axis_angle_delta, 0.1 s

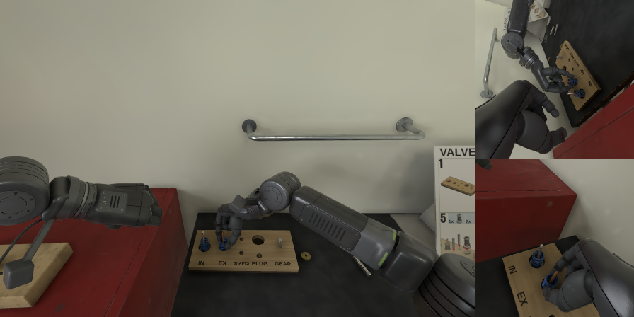R 550 119 44, -26 22 -94, 66 76 0, 9, tips 15 30 124, 16 62 125, 7 44 67, -10 41 59, -22 41 54. L 470 264 167, 56 12 -82, -21 98 0, 9, tips 15 -30 124, 15 -64 126, 7 -44 74, -10 -40 66, -21 -39 60. Base. Head 9 20. Camera 163 16 503, 87 14 -48, 15 -99 -2

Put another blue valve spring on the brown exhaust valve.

right position: 0.0 0.0 0.0; gripper: 0.9; thumb: 0.0 -0.1 0.0; index: 0.0 0.1 0.0; middle: 0.0 0.0 0.0; ring: 0.0 -0.1 0.1; little: 0.0 0.0 0.0
left gripper: 0.9; thumb: 0.0 0.0 0.0; index: 0.0 0.0 -0.1; middle: 0.0 0.0 0.0; ring: 0.0 0.0 0.0; little: 0.0 0.0 0.0
